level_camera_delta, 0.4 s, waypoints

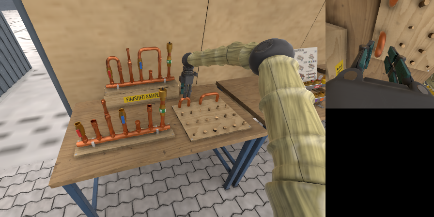R 156 537 889, -1 100 0, 27 1 -96, 39. Base. Head -14 37. Camera 652, 0 60 80, 100 0 0

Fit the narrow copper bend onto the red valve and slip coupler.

R499539501 B500500500 E500500
